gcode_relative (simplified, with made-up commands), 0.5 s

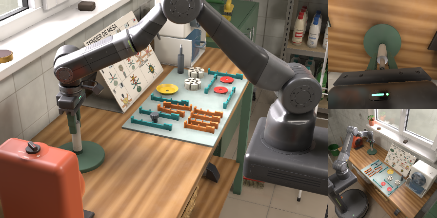R 685 216 118, 0 0 -100, -19 98 0, 27. Base. Camera 2 1254 859, 31 -82 -49, -94 -35 1

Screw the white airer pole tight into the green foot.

G91 G1 X-2.1 Y2.7 Z-0.8 A0.0 B0.0 C0.0 S0.0
